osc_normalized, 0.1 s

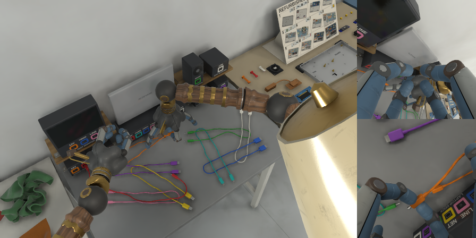R 774 -90 65, 0 0 -100, 100 -8 0, 6, tips 0 -13 162, 116 0 177, 0 13 161, -119 0 176. L 747 144 299, 78 -58 -24, 38 12 92, 25, tips 0 22 179, 22 0 179, 0 -22 178, -22 0 178. Base. Camera 88 262 1184, 52 -30 -80, -55 -83 -5

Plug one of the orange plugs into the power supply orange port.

[-0.016, 0.038, 0.064, -0.001, -0.048, 0.042, 1.00, 0.000, 0.006, -0.006, 0.000, 0.000, 0.000, 0.000, -0.013, -0.013, 0.000, 0.000, 0.000, -0.010, 0.046, -0.049, -0.055, 0.024, -0.024, 0.75, 0.000, 0.000, 0.000, 0.000, 0.000, 0.000, 0.000, 0.000, 0.000, 0.000, 0.000, 0.000, 0.000, 0.000, 0.000]
